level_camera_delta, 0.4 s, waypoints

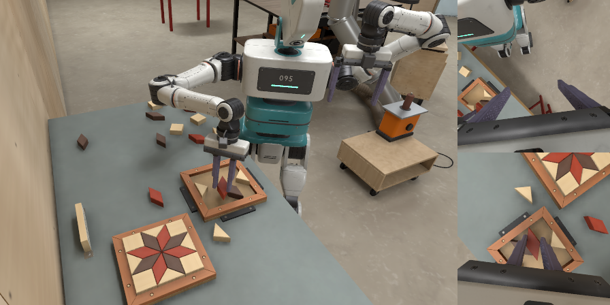R 10 723 748, -6 98 -16, -95 0 32, 35. L 415 485 916, 0 100 0, 100 0 -9, 128. Base. Camera 1657, 3 62 79, 100 -4 0

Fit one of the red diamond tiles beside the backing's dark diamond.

R500504500500500500490 L500500500
